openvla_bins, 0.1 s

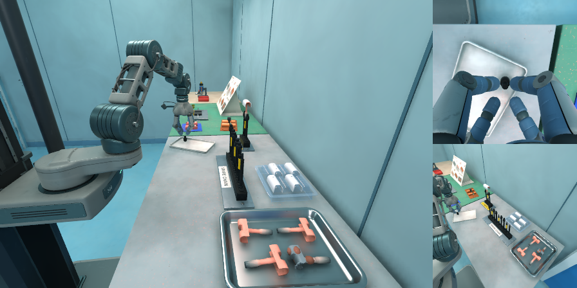R -170 -70 1091, 0 92 39, 65 -30 69, 29, tips 0 -24 158, 24 0 157, 0 24 158, -24 0 157. Base. Camera 435, 0 -92 -40

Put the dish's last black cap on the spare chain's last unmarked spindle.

128 133 130 129 128 128 46 128 128 128 128 128 128 128 128 128 128 128 128 128 128 128
